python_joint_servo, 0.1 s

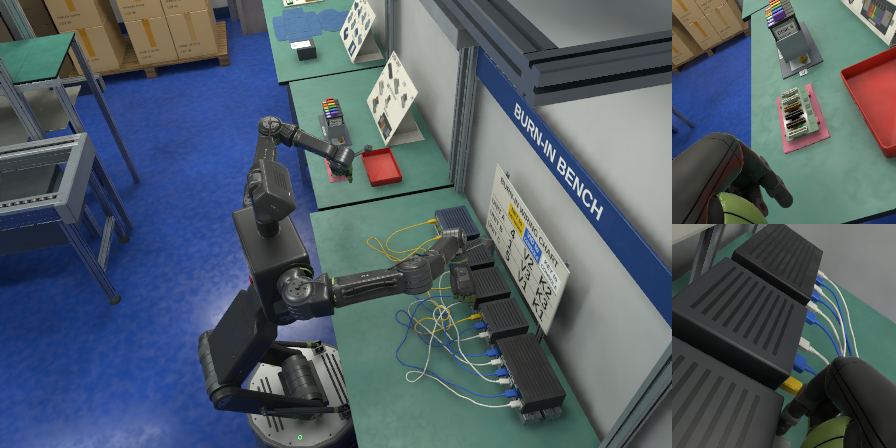R joints 98 18 -122 63 -94 97 -31, 578 -258 79, 9 -4 -100, -27 -96 2, 8, tips 13 30 125, 16 61 126, 7 45 62, -10 43 56, -22 41 51. L joints 125 64 -129 118 -111 101 -38, 428 405 170, 17 0 -99, 1 -100 0, 9, tips 15 -30 124, 15 -64 125, 6 -43 74, -10 -41 66, -21 -39 60. Torso joints 385. Base. Camera -104 -1103 1498, 21 68 -70, 93 -37 -8
right.servo_j([1.708, 0.317, -2.125, 1.097, -1.642, 1.696, -0.535])
right.gripper.move(0.008)
right.move_thumb(0.013, 0.030, 0.125)
right.move_index(0.016, 0.061, 0.126)
right.move_middle(0.007, 0.045, 0.062)
right.move_ring(-0.010, 0.043, 0.056)
right.move_little(-0.022, 0.041, 0.051)
left.servo_j([2.182, 1.123, -2.245, 2.063, -1.936, 1.758, -0.665])
left.gripper.move(0.009)
left.move_thumb(0.015, -0.030, 0.124)
left.move_index(0.015, -0.064, 0.125)
left.move_middle(0.006, -0.043, 0.074)
left.move_ring(-0.010, -0.041, 0.066)
left.move_little(-0.021, -0.039, 0.060)
torso.move(0.385)
base.move(0.000, 0.000, 0.000)

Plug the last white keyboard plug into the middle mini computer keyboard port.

right.servo_j([1.718, 0.324, -2.127, 1.118, -1.645, 1.700, -0.546])
right.gripper.move(0.017)
right.move_thumb(0.014, 0.024, 0.124)
right.move_index(0.014, 0.069, 0.125)
right.move_middle(0.007, 0.043, 0.068)
right.move_ring(-0.010, 0.041, 0.060)
right.move_little(-0.021, 0.039, 0.055)
left.servo_j([2.184, 1.126, -2.245, 2.066, -1.937, 1.759, -0.666])
left.gripper.move(0.008)
left.move_thumb(0.015, -0.030, 0.125)
